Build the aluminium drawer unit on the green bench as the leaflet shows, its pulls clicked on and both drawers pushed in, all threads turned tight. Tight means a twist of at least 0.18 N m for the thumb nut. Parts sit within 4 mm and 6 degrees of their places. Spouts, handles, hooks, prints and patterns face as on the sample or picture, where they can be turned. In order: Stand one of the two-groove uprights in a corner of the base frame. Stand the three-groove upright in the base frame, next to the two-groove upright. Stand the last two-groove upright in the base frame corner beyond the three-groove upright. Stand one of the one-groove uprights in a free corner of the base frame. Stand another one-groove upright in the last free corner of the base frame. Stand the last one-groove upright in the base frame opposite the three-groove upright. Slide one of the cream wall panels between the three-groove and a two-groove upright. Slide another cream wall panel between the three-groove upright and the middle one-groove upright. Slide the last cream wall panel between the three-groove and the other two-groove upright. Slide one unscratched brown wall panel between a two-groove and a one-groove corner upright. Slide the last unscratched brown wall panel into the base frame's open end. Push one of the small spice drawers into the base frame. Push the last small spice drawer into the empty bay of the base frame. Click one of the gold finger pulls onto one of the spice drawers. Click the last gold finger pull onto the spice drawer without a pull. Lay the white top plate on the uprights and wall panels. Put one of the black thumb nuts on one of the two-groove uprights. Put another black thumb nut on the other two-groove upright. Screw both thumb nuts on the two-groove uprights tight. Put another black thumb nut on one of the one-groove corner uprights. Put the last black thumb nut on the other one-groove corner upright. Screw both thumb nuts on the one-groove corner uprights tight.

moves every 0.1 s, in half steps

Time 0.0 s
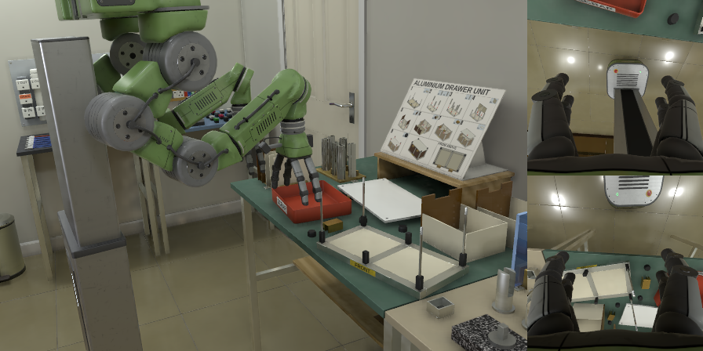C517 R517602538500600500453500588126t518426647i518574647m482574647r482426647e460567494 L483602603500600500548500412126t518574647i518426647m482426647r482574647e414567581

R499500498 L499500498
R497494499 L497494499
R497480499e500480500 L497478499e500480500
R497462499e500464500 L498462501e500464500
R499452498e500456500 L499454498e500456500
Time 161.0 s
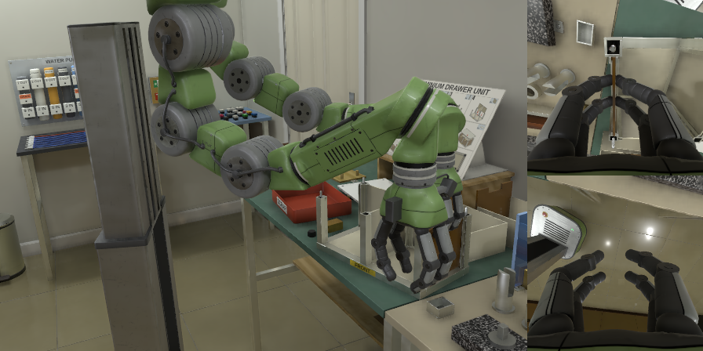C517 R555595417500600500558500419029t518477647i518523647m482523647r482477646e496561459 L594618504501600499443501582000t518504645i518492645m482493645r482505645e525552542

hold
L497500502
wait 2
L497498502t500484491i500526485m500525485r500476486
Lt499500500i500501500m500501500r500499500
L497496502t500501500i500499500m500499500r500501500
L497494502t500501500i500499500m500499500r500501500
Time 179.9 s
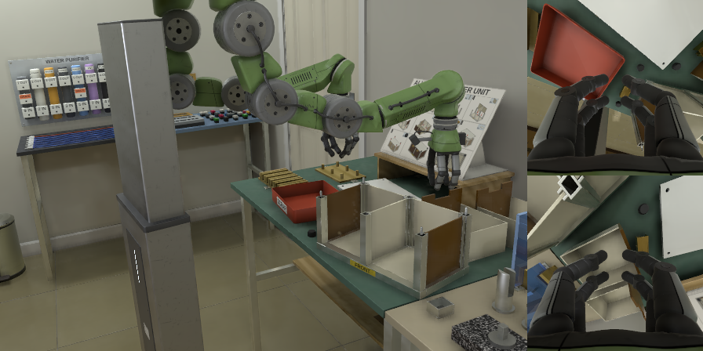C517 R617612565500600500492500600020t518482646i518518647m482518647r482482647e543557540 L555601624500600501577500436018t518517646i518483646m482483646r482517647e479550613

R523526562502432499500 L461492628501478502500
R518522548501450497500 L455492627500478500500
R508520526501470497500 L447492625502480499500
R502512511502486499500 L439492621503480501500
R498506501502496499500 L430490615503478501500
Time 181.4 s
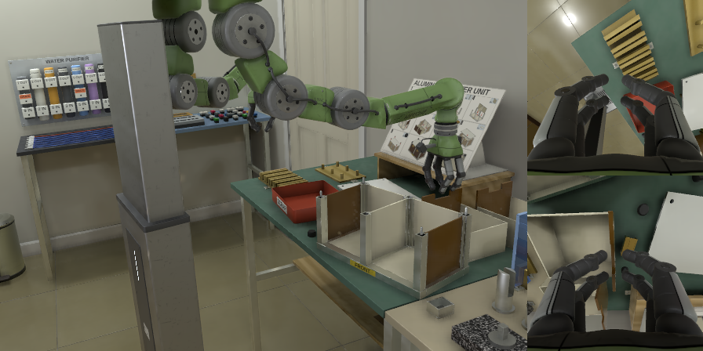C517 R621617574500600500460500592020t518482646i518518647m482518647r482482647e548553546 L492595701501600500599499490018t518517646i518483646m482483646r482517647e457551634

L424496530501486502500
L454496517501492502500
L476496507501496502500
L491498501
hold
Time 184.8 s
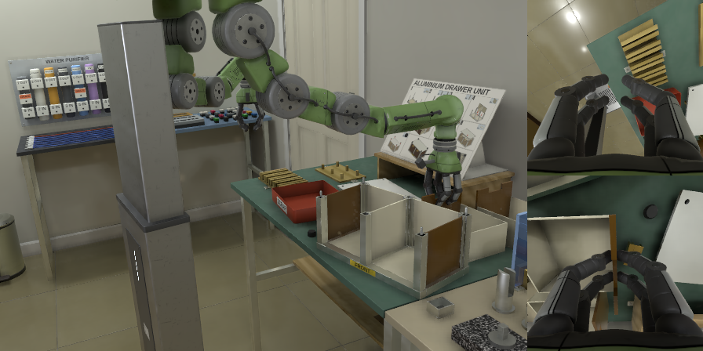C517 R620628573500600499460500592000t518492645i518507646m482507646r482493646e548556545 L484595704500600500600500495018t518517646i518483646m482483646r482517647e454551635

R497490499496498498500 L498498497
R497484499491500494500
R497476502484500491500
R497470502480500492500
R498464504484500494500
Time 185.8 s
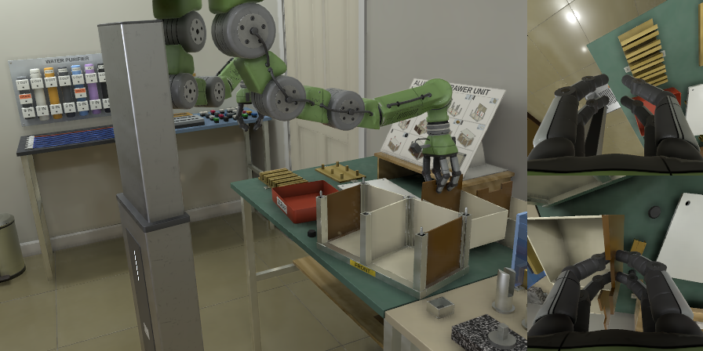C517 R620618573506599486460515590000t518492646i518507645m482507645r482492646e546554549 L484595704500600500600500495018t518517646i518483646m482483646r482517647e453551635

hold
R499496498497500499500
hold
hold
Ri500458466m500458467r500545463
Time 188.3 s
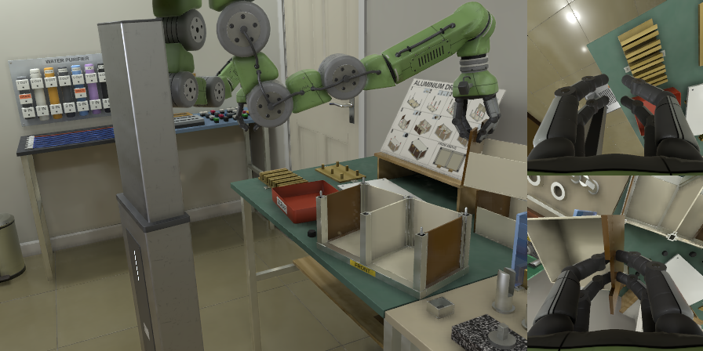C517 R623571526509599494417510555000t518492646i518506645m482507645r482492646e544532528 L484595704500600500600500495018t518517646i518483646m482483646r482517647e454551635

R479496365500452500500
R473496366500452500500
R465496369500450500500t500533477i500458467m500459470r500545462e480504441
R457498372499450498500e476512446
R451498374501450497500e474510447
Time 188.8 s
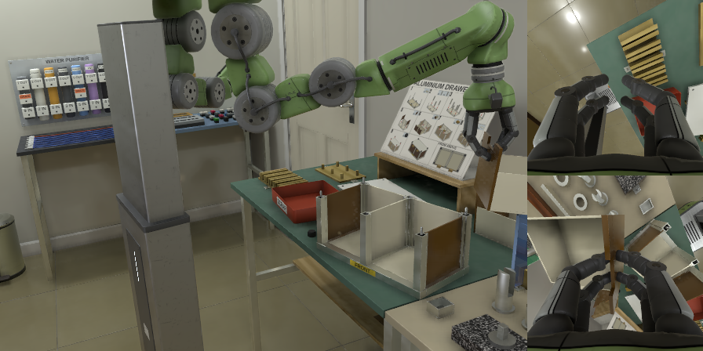C517 R615572492510599500402510515000t518492646i518507645m482507645r482492646e538533513 L484595704500600500600500495018t518517646i518483646m482483646r482517647e454551635

R443500377501450497500e471508450
R435502379499450496500e469508451
R429504384499450496500e466508453
R423504390501450494500e466510453
R417508395501448494500e465510456
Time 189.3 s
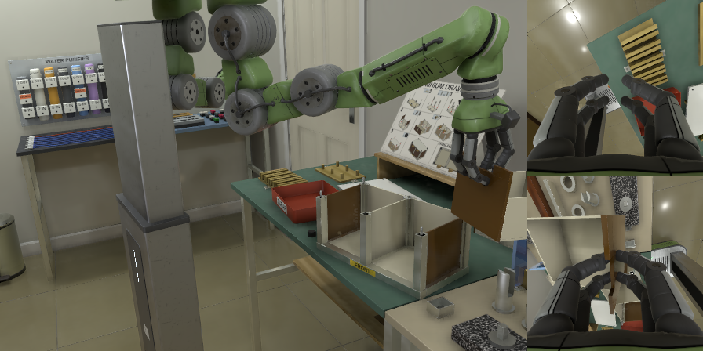C517 R598573462512599507405514472000t518492646i518507645m482507645r482492646e530535500 L484595703500600500600500495018t518517646i518483646m482483646r482517647e454551635

R412510398500448493500e465508459
R409512405500450493500e460502462
R407512413500450493500e462502465
R415512427498456494500e467500469
R430510446498466494500e474500476
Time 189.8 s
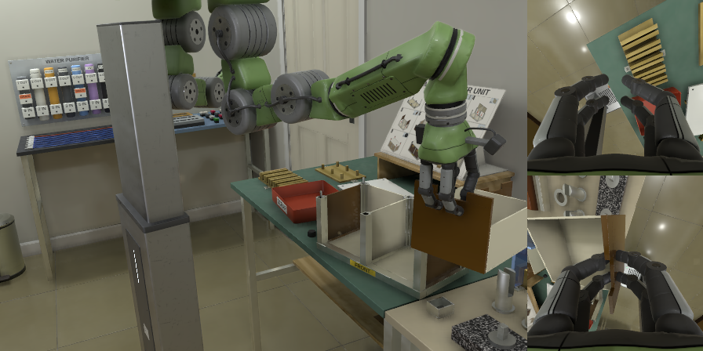C517 R576577440514598512426519435000t518492646i518506645m482507645r482492646e520536490 L484595703500600500600500495018t518517646i518483646m482483646r482517647e454551635

R453504466499478496500
R476500485501488497500
R489498495t500533476r500545460
hold
hold
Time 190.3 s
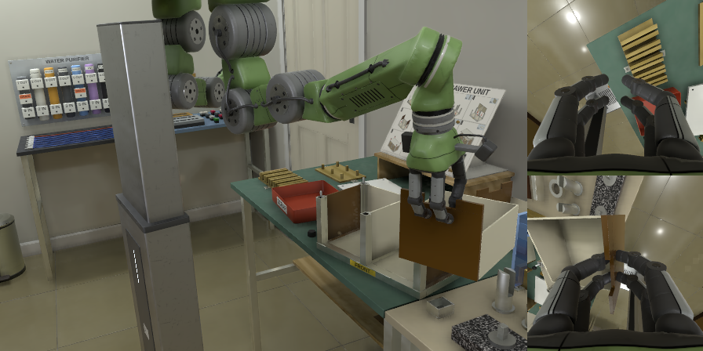C517 R571578436514598513431519430000t518492646i518507645m482507645r482492646e518536488 L484595703500600500600500495018t518517646i518483646m482483646r482517647e454551635

hold
hold
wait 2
R495494503
hold
hold
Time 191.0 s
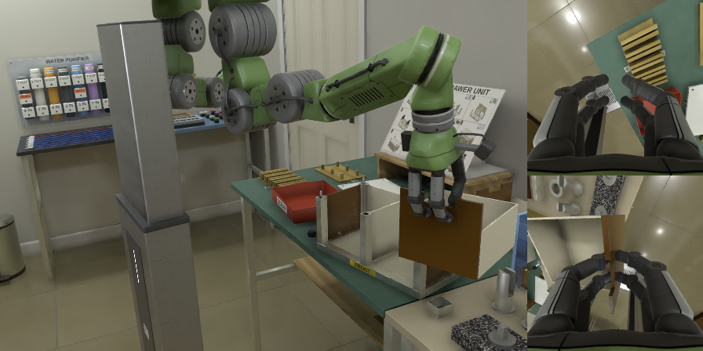C517 R571578436514598513431519430000t518492646i518507645m482507645r482492646e517535488 L484595703500600500600500495018t518517646i518483646m482483646r482517647e454551635

hold
Rm500460471 B499503500
B498512500
B495525500
R491492508 B493538500
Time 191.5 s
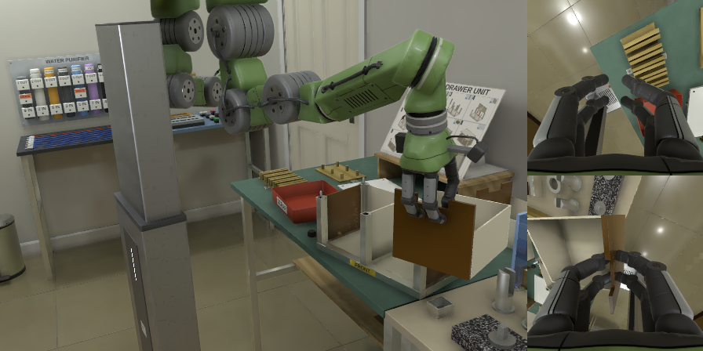C517 R568579440514598514431519430000t518492646i518507645m482507645r482492646e514535492 L481594707499600501600501495018t518517646i518483646m482483646r482517647e451551639

R487488513501500497500 B490548500
B489556500
B488560501
B488561501
B488559500
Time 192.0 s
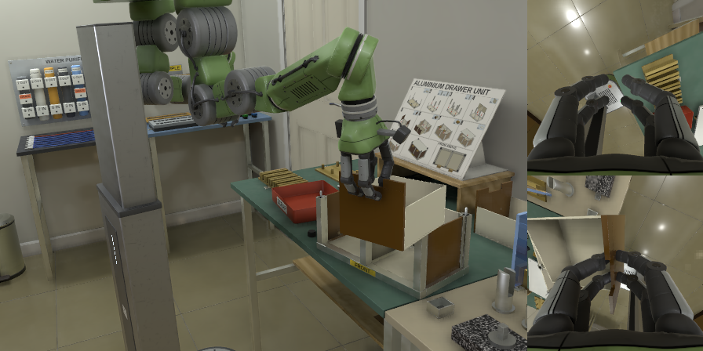C517 R547577466515598513432520430000t518492646i518507645m482507645r482492646e495535514 L459595732500600500600500495018t518517646i518483646m482483646r482517647e432551661

B489554499
B491546500
B493535500
B495522500
B498510500
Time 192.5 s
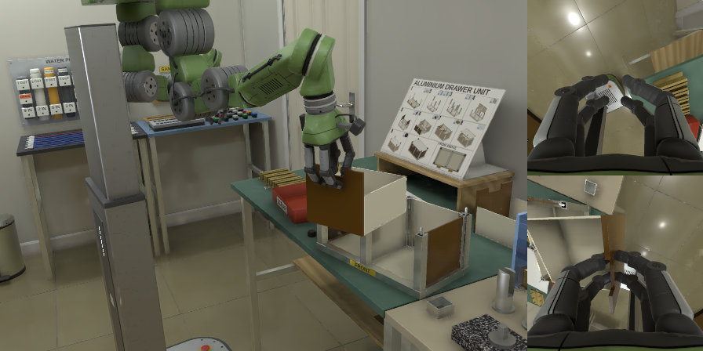C517 R533577481515598513432520430000t518492646i518507645m482507645r482492646e481535530 L446596747500600500600500495018t518517646i518483646m482483646r482517647e417551677

hold
hold
Ri500459468m500460472r500546459
R497494502
hold
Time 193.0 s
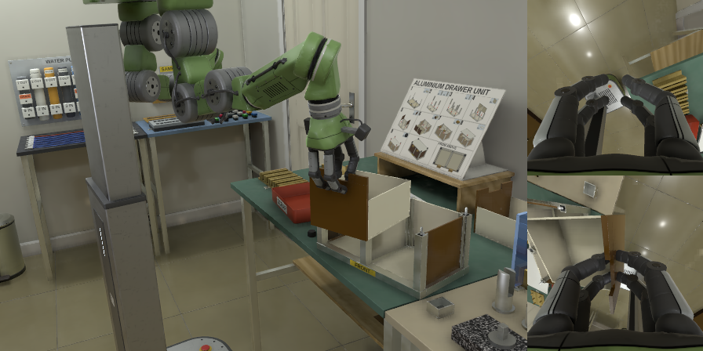C517 R535578479514598514431520430000t518492646i518507645m482507645r482492646e481535531 L448595745500600501600501495018t518517646i518483646m482483646r482517647e417551678

hold
hold
hold
hold
hold
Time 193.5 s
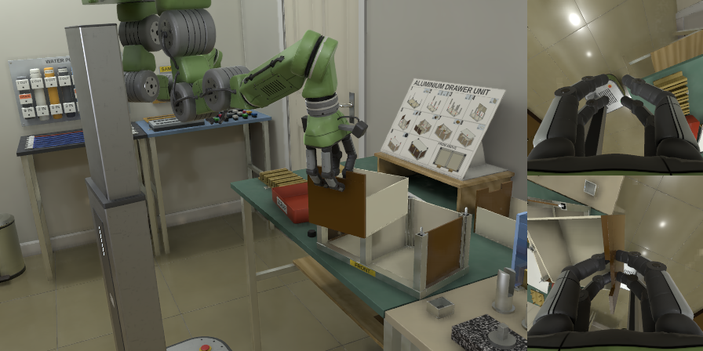C517 R535578479514598513431520430000t518492646i518507645m482507645r482492646e481535531 L447595746500600500600500495018t518517646i518483646m482483646r482517647e417551678

R492510496
R487524495502502499500
R483552492
R484576491
R489604491501502497500
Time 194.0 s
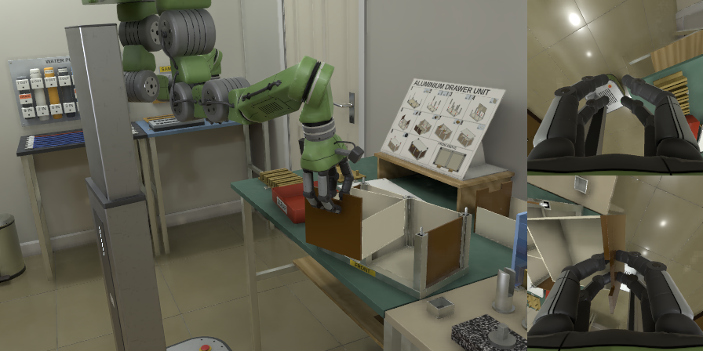C517 R532591477514598514431520431000t518492646i518507645m482507645r482492646e480542530 L447595746500600500600500495018t518517646i518483646m482483646r482517647e417551678

R493618493
R495616496t500534475
R496602501
R497574502
R497548502
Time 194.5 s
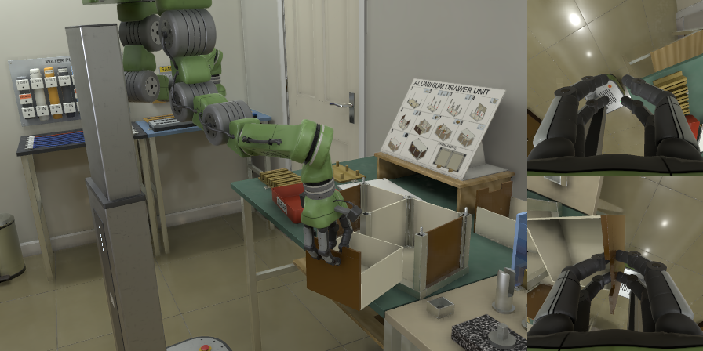C517 R532616477515598514430520431000t518492646i518507645m482507645r482492646e479555531 L447595746500600500600500495018t518517646i518483646m482483646r482517647e417551678

R497520499
R496506501
hold
hold
hold
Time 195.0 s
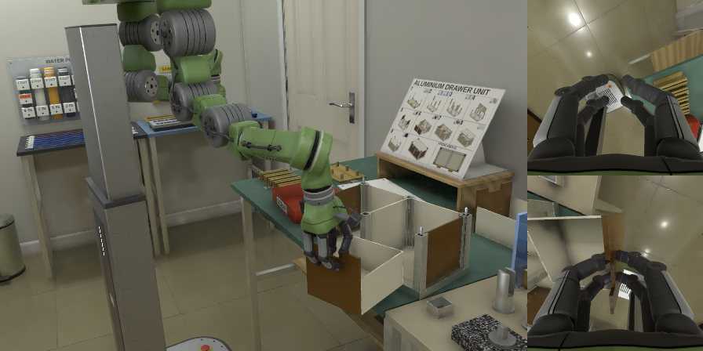C517 R532619477515598513430520431000t518492646i518507645m482507645r482492646e478557532 L447595746500600500600500495018t518517646i518483646m482483646r482517647e417551678

R506502506503502498500
R514508510
R519508514503502498500
R519504514i500459469m500461473r500546458
R518500512
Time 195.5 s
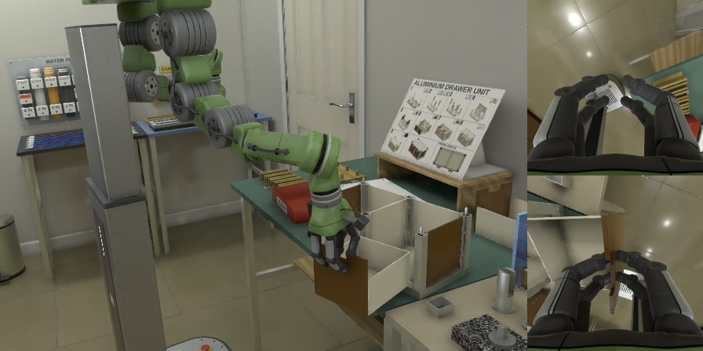C517 R536621479516598515430522432000t518492646i518507645m482507645r482492646e480557532 L447595746500600500600500495018t518517646i518483646m482483646r482517647e417551678

R518498512
R516496506
R514496500
R509496503501504497500
R502496513502510499500
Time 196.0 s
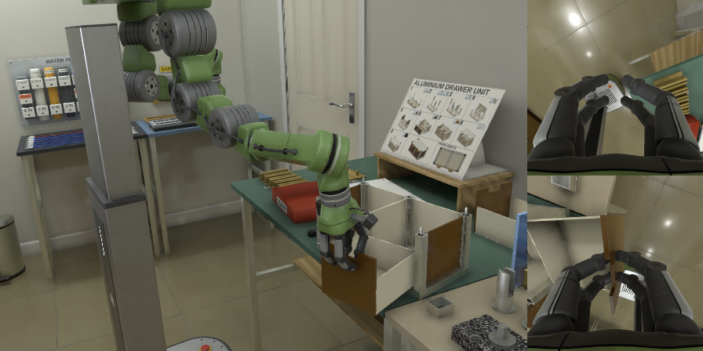C517 R540622480516598515429522433000t518492646i518507645m482507645r482493646e482557531 L447595746500600500600500495018t518517646i518483646m482483646r482517647e417551678

R497496521502514499500
R493498526501516497500
R491496530501516497500
R491496533501516497500
R493496522
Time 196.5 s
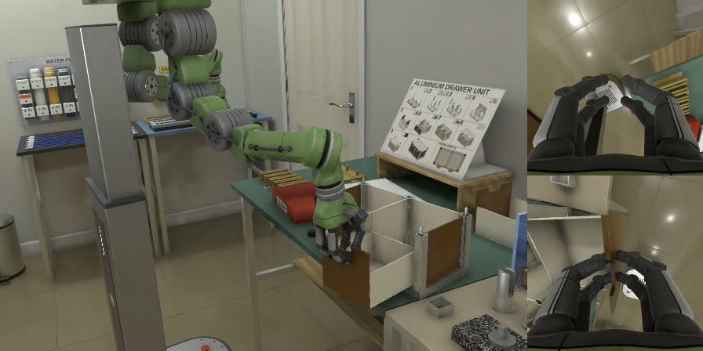C517 R539622488519597512421522443000t518492646i518507645m482507645r482492646e478561538 L447595746500600500600500495018t518517646i518483646m482483646r482517647e417551678

R494498509502504499500
R497496499
hold
hold
hold
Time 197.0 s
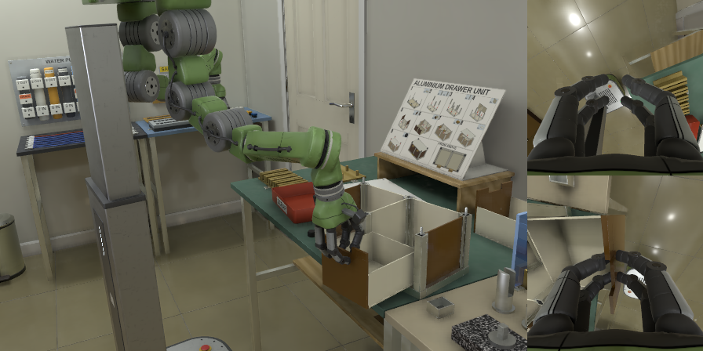C517 R539622488518597513420522444000t518492646i518507645m482507645r482492646e478561539 L447595746500600500600500495018t518517646i518483646m482483646r482517647e417551678

R503496505
R512496511
R526496521500500500500
R537498530
R550498539
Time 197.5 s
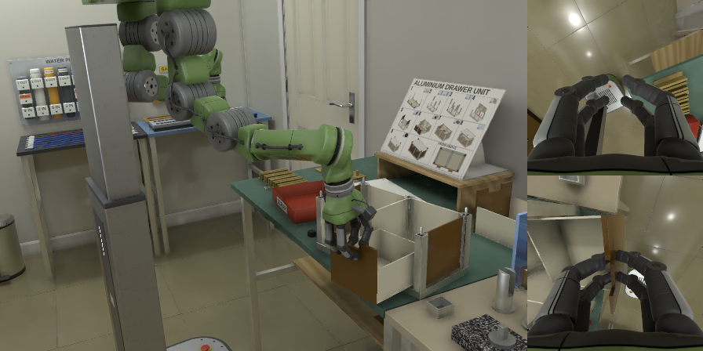C517 R546622493517598512420521444000t518492646i518507645m482507645r482492646e480561540 L447595746500600500600500495018t518517646i518483646m482483646r482517647e417551678

R556498544
R559496545
R557498546
R554496541
R549498537
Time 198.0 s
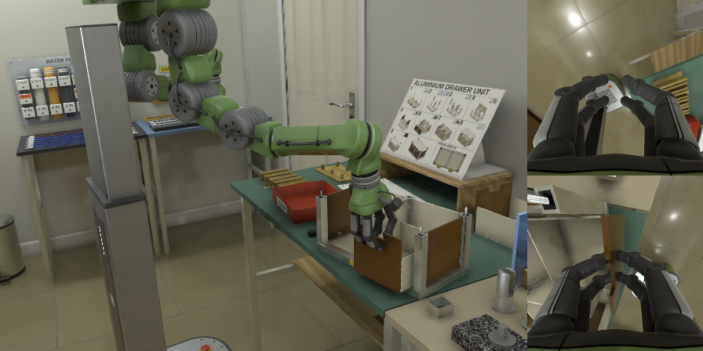C517 R561623504517598512420521444000t518492646i518507645m482507645r482492646e487561542 L447595746500600500600500495018t518517646i518483646m482483646r482517647e417551678

R540498531
R532496526
R521498517499502498500
R513498513
R506500506
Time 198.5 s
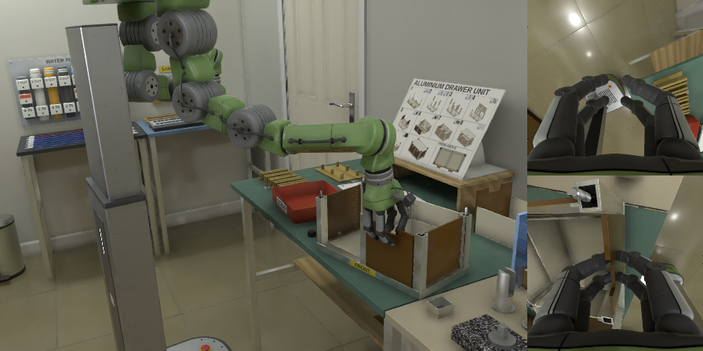C517 R569623509517598511419521444000t518492646i518507645m482507645r482492646e492560543 L447595746500600500600500495018t518517646i518483646m482483646r482517647e417551678

R502500503
hold
Rt500534474m500461474r500546457
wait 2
Rt500519489i500476487m500478489r500528482
Rt500499500i500499500m500499500r500501500
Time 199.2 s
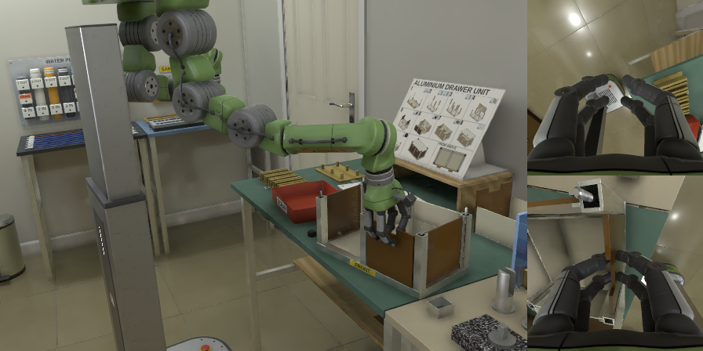C517 R569623509517598512419521445000t518492645i518507646m482507645r482492646e492560543 L447595746500600500600500495018t518517646i518483646m482483646r482517647e417551678

R498496501i500501500m500501500r500499500
R498494501500498500500t500499500m500501500r500499500
R498484501t500499499i500501499m500501499r500499499
R498468501t500498499i500501499m500502499r500499499
R498448501t500493500i500507500m500507500r500493499
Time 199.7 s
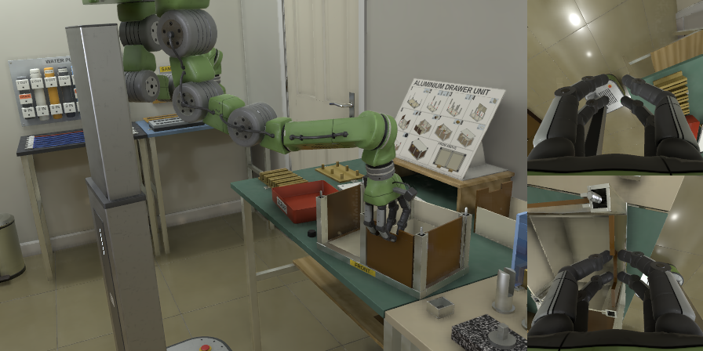C517 R569619510517598512420521444007t518488645i518512646m482511645r482489646e492559543 L447595746500600500600500495018t518517646i518483646m482483646r482517647e417551678

R497438502500502500500t500494501i500508500m500509501r500493500
R500442507501506502500t500495501m500506501
R504454517502512503500i500503501
R515472540503526505500
R525486565504544509500
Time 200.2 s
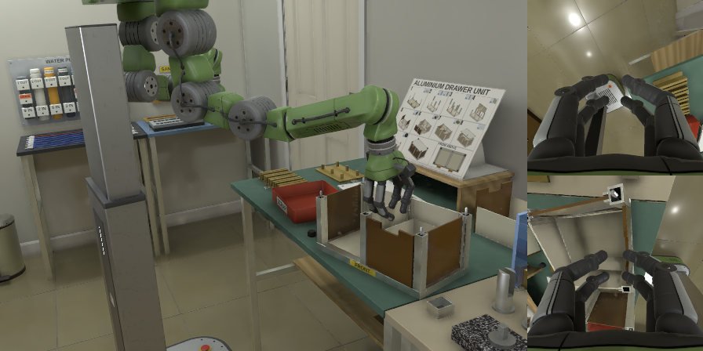C517 R571608515517598511412520456021t518482646i518519647m482518646r482482646e493556544 L447595746500600500600500495018t518517646i518483646m482483646r482517647e417551678

R535496595505562514500i500499500
R543496613506576515500
R548494625506582515500
R548494625505584514500
R544496615503580512500
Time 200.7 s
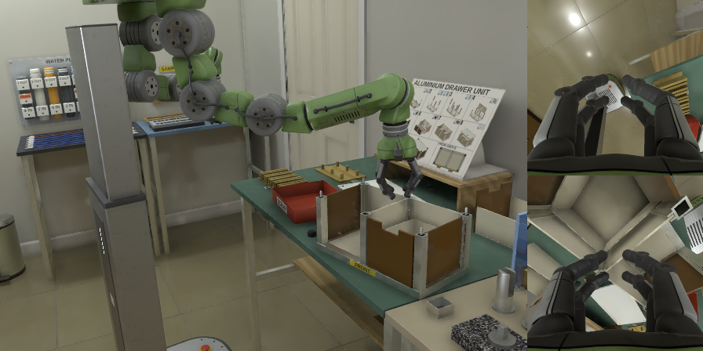C517 R583607545509599506403507523020t518482646i518518647m482518646r482482646e502556555 L447595746500600500600500495018t518517646i518483646m482483646r482517647e417551678

R537496601502570511500
R527496576500552507500
R517498551501536504500
R507498524501520502500
hold
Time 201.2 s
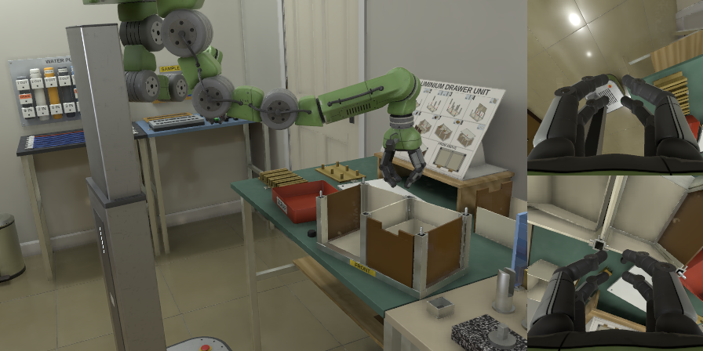C517 R589607560505600503417502555020t518482646i518518647m482518646r482482646e509554562 L447595746500600500600500495018t518517646i518483646m482483646r482517647e417551677

hold
hold
hold
hold
R499500498
R499500498
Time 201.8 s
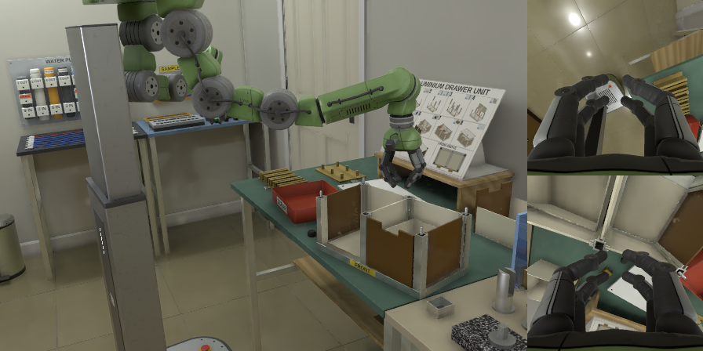C517 R589607559505600503417502555020t518482646i518518647m482518646r482482646e509554562 L447595746500600500600500495018t518517646i518483646m482483646r482517647e417551678

R499500498
hold
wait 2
B502499500
B509496500
B518491500
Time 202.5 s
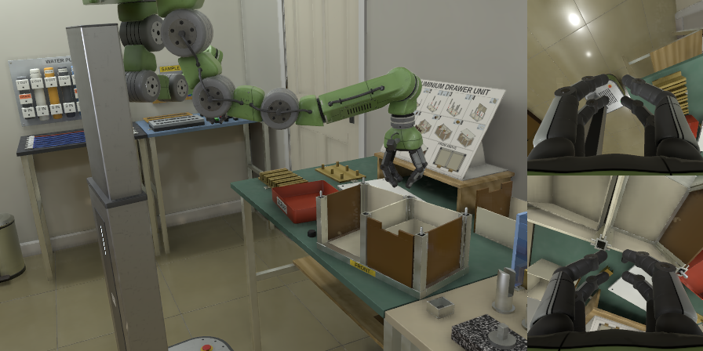C517 R590606559506600503417503555020t518482646i518518647m482518646r482482646e511554562 L448595746500600500600500495018t518517646i518483646m482483646r482517647e418551678

B528486500
B536482500
B544479500
B549476500
B552474499
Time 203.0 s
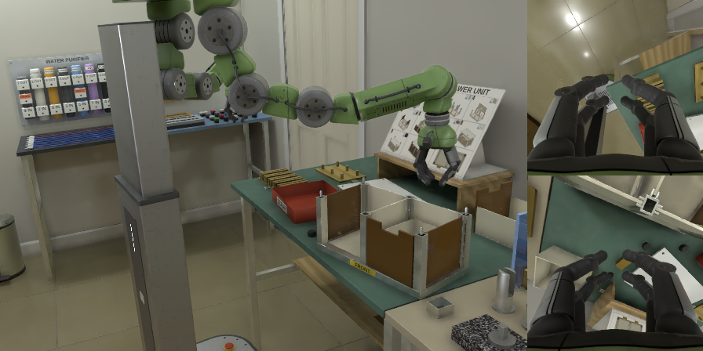C517 R615607561505600503416502555020t518482646i518518647m482518646r482482646e532554564 L473595748500600500600500495018t518517646i518483646m482483646r482517647e440551679

B553473499
B552474500
B550476500
B545478500
B539480500
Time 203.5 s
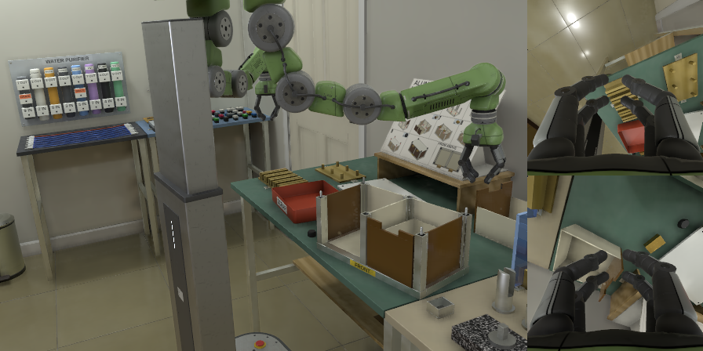C517 R644607562505600503417502555020t518482646i518518647m482518646r482482646e561554565 L502595749500600500600500495018t518517646i518483646m482483646r482517647e469551680

B531484500
B523489500
B513494500
hold
hold
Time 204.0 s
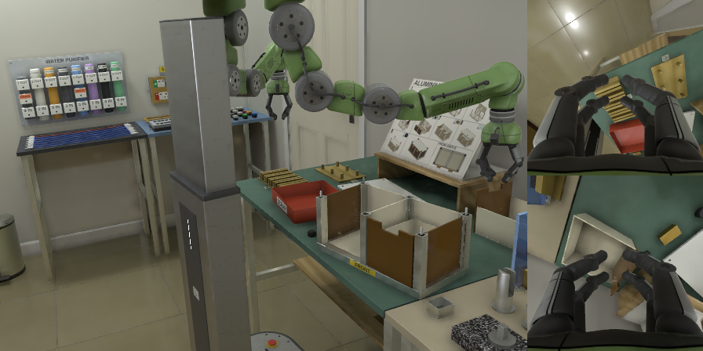C517 R653607562505600503417502555020t518482646i518518647m482518646r482482646e572555566 L511595750500600500600500495018t518517646i518483646m482483646r482517647e480551681

hold
hold
hold
hold
hold
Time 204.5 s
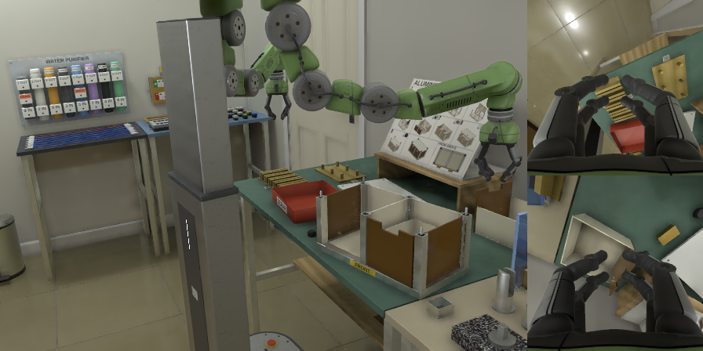C517 R653607563505600503417502555020t518482646i518518647m482518646r482482646e573554566 L511595750500600500600500495018t518517646i518483646m482483646r482517647e480551681

hold
hold
hold
R502502511500510500500
R512510525499522503500
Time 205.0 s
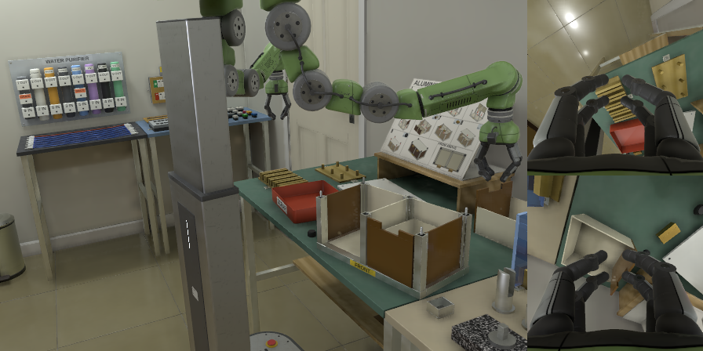C517 R653607564505600503419502559020t518482646i518518647m482518646r482482646e573555566 L510595750500600500600500495018t518517646i518483646m482483646r482517647e480551681

R525518548499538506500
R534526564497552507500
R536532567497556507500
R530532562498552504500
R518526541498536501500
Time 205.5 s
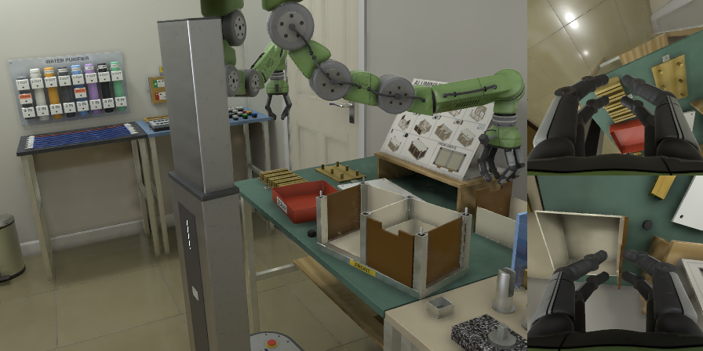C517 R661614578500600500448500585020t518482646i518518647m482518646r482482646e583551573 L511595750500600500600500495018t518517646i518483646m482483646r482517647e480551681

R506518520500518500500
R502508506502508499500
R498502501
hold
hold
